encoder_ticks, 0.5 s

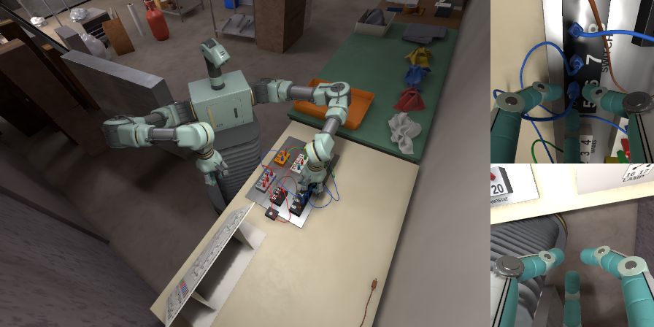R joints 127 30 -104 104 -92 106 -54, 436 -121 228, 0 0 -100, 0 -100 0, 23, tips 0 -19 146, 17 9 147, -17 10 147. L joints 111 43 -112 95 -108 99 -92, 528 266 88, 1 3 -100, -34 -94 -3, 27, tips 0 21 147, 19 -10 147, -19 -11 147. Torso joints 264. Base. Camera 944 -64 947, -59 8 -80, 27 96 -10
3488,2389,865,3234,996,3258,1436,23,0,-19,146,17,9,147,-17,10,147,3306,2533,777,3123,821,3173,1004,27,0,21,147,19,-10,147,-19,-11,147,264,0,0,2048

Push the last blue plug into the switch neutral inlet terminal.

3488,2389,865,3234,996,3258,1436,23,0,-19,146,17,9,147,-17,10,147,3304,2533,777,3124,820,3171,1005,13,0,12,147,14,-8,147,-11,-6,147,264,0,0,2048
